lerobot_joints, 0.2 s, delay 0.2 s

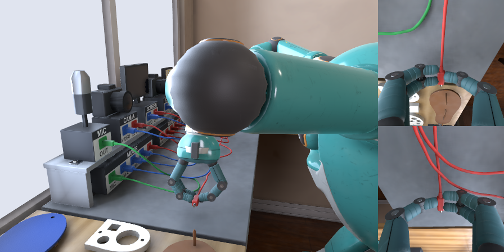R joints 123 94 -99 126 91 -83 55, 424 -334 32, 1 -19 -98, 100 5 0, 7, tips 0 -13 129, 12 11 130, -12 11 130. L joints 113 76 -81 131 92 -91 81, 401 221 31, 0 19 -98, -100 -2 -1, 7, tips 0 13 129, 12 -12 130, -12 -11 130. Torso joints 358. Base. Camera 274 730 346, 26 -93 -27, -96 -27 -1
{"right_j1.pos": 123.1, "right_j2.pos": 93.7, "right_j3.pos": -98.7, "right_j4.pos": 126.2, "right_j5.pos": 90.8, "right_j6.pos": -82.9, "right_j7.pos": 55.0, "right_grip.pos": 6, "right_thumb_x.pos": 0.0, "right_thumb_y.pos": -13.2, "right_thumb_z.pos": 129.1, "right_index_x.pos": 11.5, "right_index_y.pos": 11.1, "right_index_z.pos": 130.4, "right_middle_x.pos": -11.5, "right_middle_y.pos": 10.9, "right_middle_z.pos": 130.4, "left_j1.pos": 113.1, "left_j2.pos": 76.3, "left_j3.pos": -80.9, "left_j4.pos": 130.7, "left_j5.pos": 92.3, "left_j6.pos": -91.1, "left_j7.pos": 81.1, "left_grip.pos": 6, "left_thumb_x.pos": 0.0, "left_thumb_y.pos": 12.9, "left_thumb_z.pos": 129.0, "left_index_x.pos": 11.5, "left_index_y.pos": -11.6, "left_index_z.pos": 130.0, "left_middle_x.pos": -11.5, "left_middle_y.pos": -11.3, "left_middle_z.pos": 130.3, "t1.pos": 358.3, "forward.pos": 0.0, "left.pos": 0.0, "turn_left.pos": 0.0}

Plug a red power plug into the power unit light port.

{"right_j1.pos": 127.0, "right_j2.pos": 96.4, "right_j3.pos": -95.1, "right_j4.pos": 128.1, "right_j5.pos": 95.8, "right_j6.pos": -88.6, "right_j7.pos": 54.4, "right_grip.pos": 0, "right_thumb_x.pos": 0.0, "right_thumb_y.pos": 7.5, "right_thumb_z.pos": 112.9, "right_index_x.pos": 11.5, "right_index_y.pos": -6.9, "right_index_z.pos": 119.0, "right_middle_x.pos": -11.5, "right_middle_y.pos": -6.8, "right_middle_z.pos": 119.0, "left_j1.pos": 117.5, "left_j2.pos": 77.8, "left_j3.pos": -77.2, "left_j4.pos": 131.3, "left_j5.pos": 99.0, "left_j6.pos": -95.2, "left_j7.pos": 81.0, "left_grip.pos": 0, "left_thumb_x.pos": 0.0, "left_thumb_y.pos": -7.4, "left_thumb_z.pos": 113.5, "left_index_x.pos": 11.5, "left_index_y.pos": 5.7, "left_index_z.pos": 119.4, "left_middle_x.pos": -11.5, "left_middle_y.pos": 6.0, "left_middle_z.pos": 118.8, "t1.pos": 358.4, "forward.pos": 0.2, "left.pos": 0.1, "turn_left.pos": 0.0}
